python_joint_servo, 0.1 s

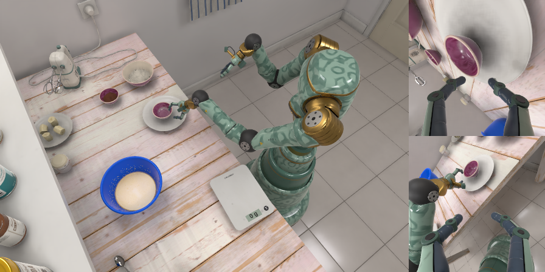R joints 24 13 2 134 41 -105 122, 395 -123 184, 59 45 -67, 10 -86 -50, 36, tips 0 -24 96, 0 23 97. L joints 47 0 -31 72 -4 -71 2, 577 39 72, 70 4 -71, -63 52 -59, 29, tips 0 20 96, 0 -19 97. Torso joints 365. Camera 307 690 1049, 10 -50 -86, -98 -20 0
right.servo_j([0.422, 0.224, 0.031, 2.347, 0.719, -1.837, 2.128])
right.gripper.move(0.036)
right.move_thumb(0.000, -0.024, 0.096)
right.move_index(0.000, 0.023, 0.097)
left.servo_j([0.812, -0.008, -0.545, 1.249, -0.074, -1.232, 0.029])
left.gripper.move(0.029)
left.move_thumb(0.000, 0.020, 0.096)
left.move_index(0.000, -0.019, 0.097)
torso.move(0.365)

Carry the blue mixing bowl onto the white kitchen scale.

right.move_thumb(0.000, -0.023, 0.096)
right.move_index(0.000, 0.023, 0.096)
left.servo_j([0.766, 0.014, -0.491, 1.350, -0.096, -1.269, 0.114])
left.move_index(0.000, -0.020, 0.097)
